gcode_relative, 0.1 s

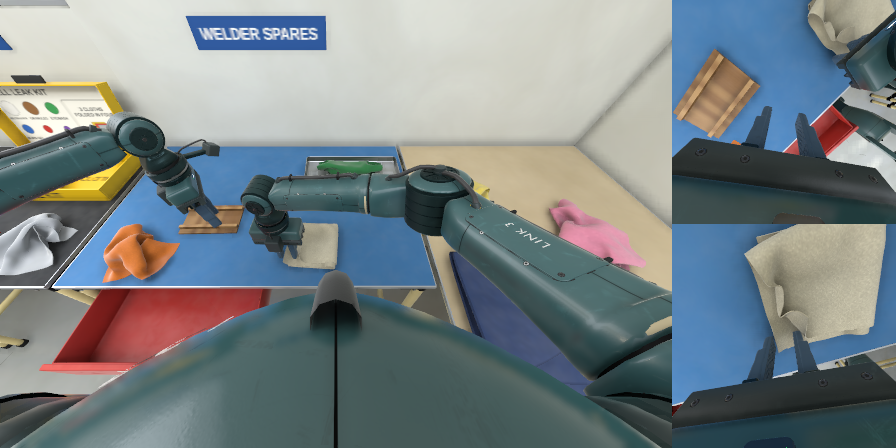R 409 126 831, 0 -6 -100, -7 -100 6, 26. L 447 288 935, 1 -18 -98, -87 -49 8, 34. Base. Head 0 52. Camera 105 0 1336, 62 0 -78, 0 -100 0

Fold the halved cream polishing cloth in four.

T1 G91 G1 X-1.0 Y3.0 Z5.0
